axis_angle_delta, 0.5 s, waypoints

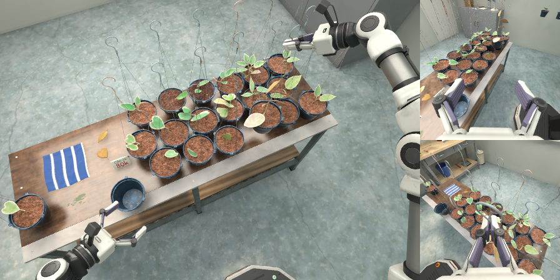R 798 -315 1294, 64 51 -58, 62 -79 0, 1. L 566 294 1119, 41 -81 -42, -89 -45 -1, 96. Camera 349 152 1891, 40 -18 -90, -42 -91 0

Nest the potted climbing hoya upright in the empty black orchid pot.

right position: -0.6 0.2 0.4; rotation: 0.32 -0.47 0.82 0.6; gripper: 0.0
left position: 0.0 0.0 0.0; rotation: 0.48 -0.87 0.02 0.1
